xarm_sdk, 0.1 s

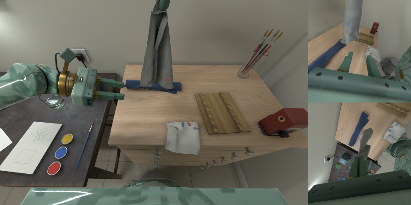R 487 -18 1209, 17 18 -97, -76 -60 -24, 2. L 418 110 999, 16 -91 -38, -99 -17 -1, 40. Base. Head 0 55. Camera 172 0 1282, 57 0 -82, 0 -100 0
right.set_servo_cartesian([486.8, -18.0, 1208.7, -165.9, 1.8, -51.3])
right.set_gripper_position(19)
left.set_servo_cartesian([417.9, 110.3, 999.4, -178.7, -67.8, -81.4])
left.set_gripper_position(306)
base.move(0.0, 0.0, 0.0)
head.move(0.0, 54.9)

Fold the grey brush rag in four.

right.set_servo_cartesian([486.8, -18.0, 1208.8, -165.9, 1.8, -51.3])
right.set_gripper_position(24)
left.set_servo_cartesian([418.0, 110.3, 999.4, -178.9, -67.8, -81.4])
base.move(0.0, -0.2, 0.0)
